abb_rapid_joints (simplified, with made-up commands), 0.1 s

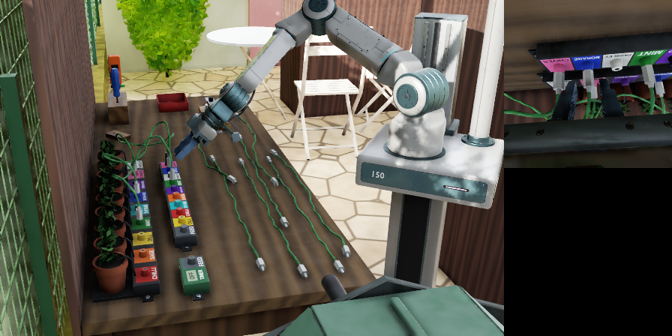R joints 114 61 54 105 49 -19 -98, 288 -612 79, 45 -57 -69, 78 62 0, 29. Torso joints 563. Base. Camera 1598 256 699, -83 -40 -39, -44 90 0
MoveAbsJ [113.8,61.1,54.2,105.2,49.0,-19.2,-97.9], v10, fine, tool0;
g_MoveTo 28.6;
Set_torso [563.4];
Set_base [0.0,0.0,0.0];

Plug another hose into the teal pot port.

MoveAbsJ [109.9,56.3,48.5,104.5,56.9,-15.1,-100.4], v300, fine, tool0;
